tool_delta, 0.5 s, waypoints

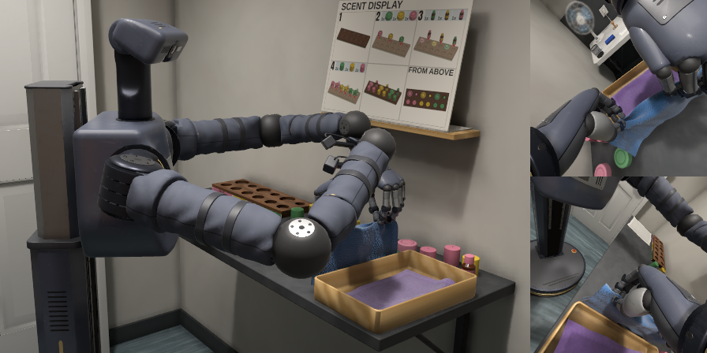R 142 404 1184, 0 100 0, -60 0 80, 0, tips 16 43 122, 22 59 126, 5 58 124, -13 53 122, -27 55 110. L 264 405 1274, 0 100 0, -60 0 80, 1, tips 16 -42 122, 21 -58 126, 4 -59 124, -13 -54 122, -28 -55 109. Base. Camera 1342, 0 24 97, 100 -1 0

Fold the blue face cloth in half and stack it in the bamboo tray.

R500471523500500504500t501514494i498489496m500496498r500501500l500500500 L500471522500500504499t502484493i499513495m501504498r500500500l500500500 B500500500
